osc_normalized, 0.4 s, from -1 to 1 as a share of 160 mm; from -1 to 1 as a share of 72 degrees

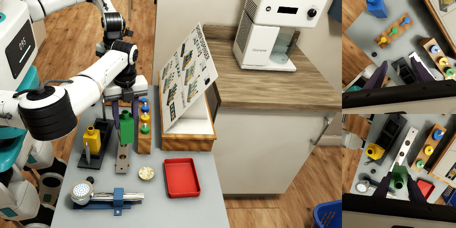R 448 -99 1007, 1 -1 -100, 95 30 0, 46. L 396 144 987, 0 -1 -100, 85 -53 0, 72. Base. Camera 481 -769 1638, 13 75 -65, 99 -8 10

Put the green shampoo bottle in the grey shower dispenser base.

[-0.382, 0.528, -0.014, 0.003, 0.002, -0.214, 0.44, 0.144, 0.486, -0.039, 0.000, -0.007, -0.632, -0.13, 0.000, 0.000, 0.000]
